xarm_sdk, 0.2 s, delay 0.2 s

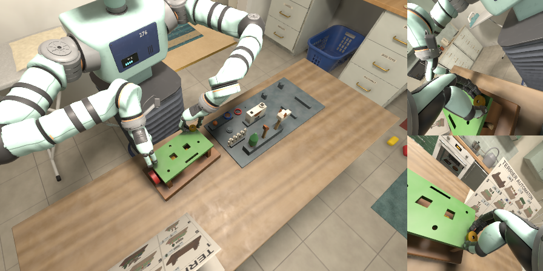R 434 -203 122, -1 0 -100, 91 -42 -1, 22, tips 13 23 104, 20 56 105, 5 59 105. L 439 -36 122, 0 0 -100, 48 88 1, 24, tips 13 -21 105, 20 -57 105, 6 -59 105. Base. Camera 767 -285 699, -40 37 -84, 69 73 -1
right.set_servo_cartesian([434.0, -203.0, 122.5, -179.5, 0.0, 65.1])
right.set_gripper_position(235)
right.move_thumb(13.0, 22.5, 103.8)
right.move_index(19.5, 56.3, 104.7)
right.move_middle(5.4, 58.5, 104.8)
left.set_servo_cartesian([439.3, -36.4, 121.8, 179.6, 0.1, 151.6])
left.set_gripper_position(255)
left.move_thumb(13.3, -21.4, 104.7)
left.move_index(20.3, -57.3, 105.1)
left.move_middle(5.6, -59.1, 105.1)
base.move(0.0, 0.0, 0.0)

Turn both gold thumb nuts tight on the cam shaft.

right.set_servo_cartesian([432.5, -204.4, 122.6, -179.7, -0.3, 110.1])
right.set_gripper_position(274)
right.move_thumb(13.0, 19.3, 103.9)
right.move_index(19.8, 57.6, 104.9)
right.move_middle(5.4, 59.7, 105.1)
left.set_servo_cartesian([438.0, -37.8, 122.4, 179.8, 0.2, 196.3])
left.set_gripper_position(299)
left.move_thumb(12.8, -18.7, 104.7)
left.move_index(20.3, -59.1, 105.1)
left.move_middle(5.6, -59.5, 105.1)
base.move(0.1, 0.0, 0.0)
